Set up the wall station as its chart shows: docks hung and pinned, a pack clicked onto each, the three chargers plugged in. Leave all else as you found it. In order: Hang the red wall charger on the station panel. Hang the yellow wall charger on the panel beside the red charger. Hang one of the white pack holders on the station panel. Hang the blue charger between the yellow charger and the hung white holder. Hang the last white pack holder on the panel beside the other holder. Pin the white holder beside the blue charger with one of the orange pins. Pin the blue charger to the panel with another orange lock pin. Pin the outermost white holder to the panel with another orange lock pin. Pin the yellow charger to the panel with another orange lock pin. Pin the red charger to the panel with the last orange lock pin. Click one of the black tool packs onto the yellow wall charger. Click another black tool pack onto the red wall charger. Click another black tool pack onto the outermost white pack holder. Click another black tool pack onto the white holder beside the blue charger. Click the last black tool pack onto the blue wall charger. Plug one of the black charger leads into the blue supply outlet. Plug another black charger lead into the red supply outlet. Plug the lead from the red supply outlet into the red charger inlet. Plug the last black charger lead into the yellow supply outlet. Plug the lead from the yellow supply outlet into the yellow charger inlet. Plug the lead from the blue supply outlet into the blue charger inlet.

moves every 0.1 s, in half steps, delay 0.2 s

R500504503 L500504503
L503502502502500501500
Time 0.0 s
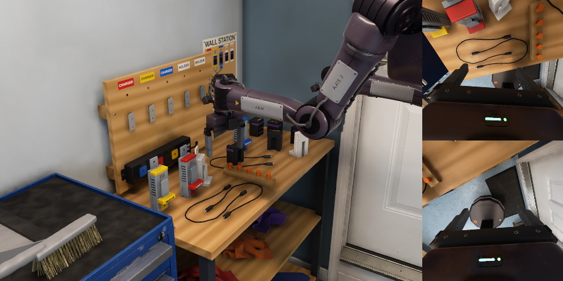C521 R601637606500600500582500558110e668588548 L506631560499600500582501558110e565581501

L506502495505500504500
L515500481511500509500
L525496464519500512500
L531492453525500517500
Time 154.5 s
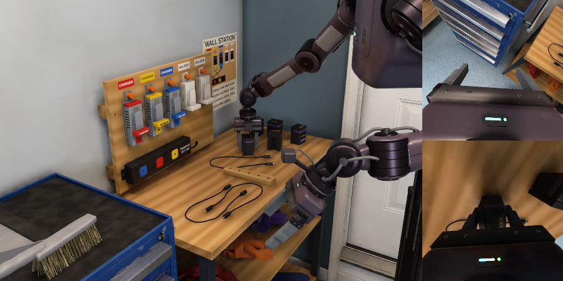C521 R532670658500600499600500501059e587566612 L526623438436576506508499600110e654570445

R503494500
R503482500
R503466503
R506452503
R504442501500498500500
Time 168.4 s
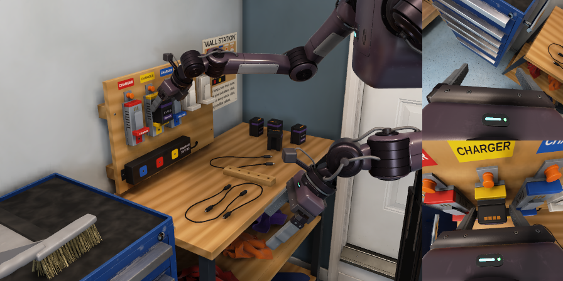C521 R452603596444574538557500582074e575570598 L526622438436576506508499600110e654570445

hold
R507504501
hold
hold
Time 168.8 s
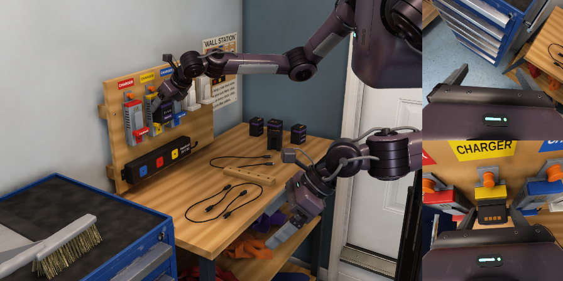C521 R452604596444574538557500582074e575570598 L526622438436576506508499600110e654570445

R504506501
hold
hold
hold
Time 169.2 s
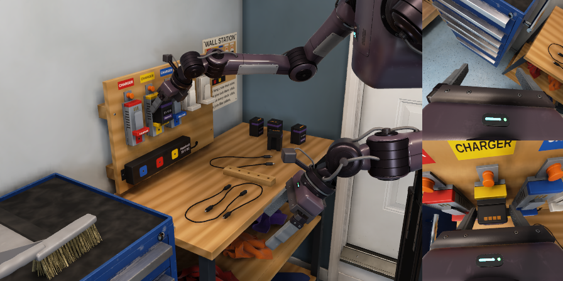C521 R452604596445574538557500582074e575570598 L526622438436576506508499600110e654570445

R513492496
R524482490
R540472483500498500500
R555466473500498500506
R574480469500494497500
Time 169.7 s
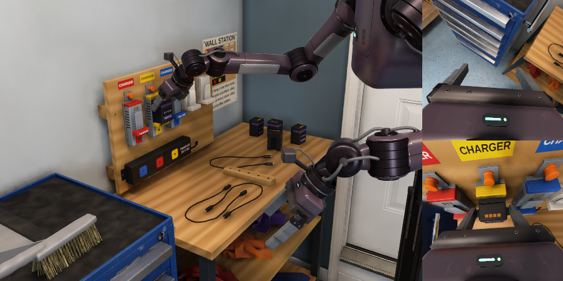C521 R454602595444574538557500582074e576571599 L526622438436576506508499600110e654570445

R588498469501490493500
R598512473501488490500
R600520479500488489500
R593526492501484487500
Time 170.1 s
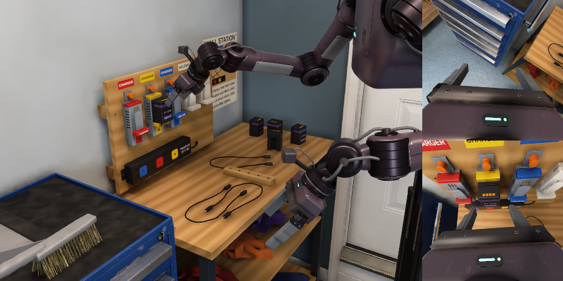C521 R468597588444574537553498585080e587576600 L526622438436576506508499600110e654570445

R583528504503480486500
R572528519504476484500
R562528531504474482500
R555530547504472482500
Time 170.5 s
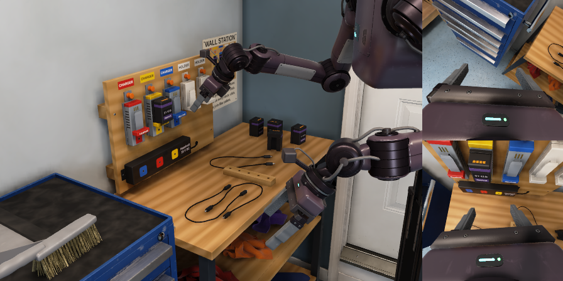C521 R488600586447578532542491591080e605581598 L526622438436576506508499600110e654570445

R549530555506470480500e489520441
R547528558506470480500e469516443
R545526562506470480500e456510448
R545526562506470480500e451504456
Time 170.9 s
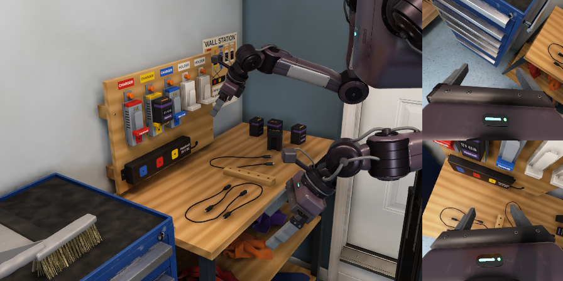C521 R500607595452584525520483597080e615587583 L526622438436576506508499600110e654570445

R547526564506470480500e446500469
R547522567507470479500e442496481
R547518567507470479500e442492493
R549514567507470479500
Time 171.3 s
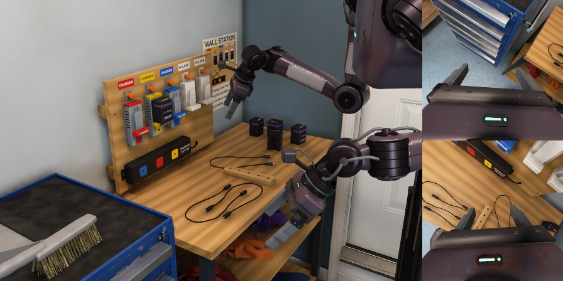C521 R511613608460590518493477597080e608590567 L526622438436576506508499600110e654570445

R551510568507470479500
R551506568507470479500e466492517
R554504568507470479500e483496523
R556500568509472480500
